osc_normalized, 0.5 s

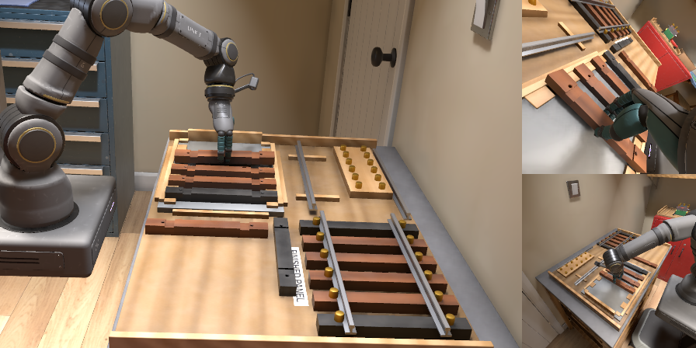R 412 202 62, 2 17 -98, 1 -99 -17, 21, tips 13 23 106, 18 57 107, 4 57 108. Base. Camera 406 -1036 578, 6 91 -41, 100 -4 6

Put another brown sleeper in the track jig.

[-0.017, -0.002, -0.021, 0.005, 0.011, 0.000, 0.84, 0.000, 0.000, 0.000, 0.000, 0.000, 0.000, 0.000, 0.000, 0.000, 0.000, 0.000, 0.000]
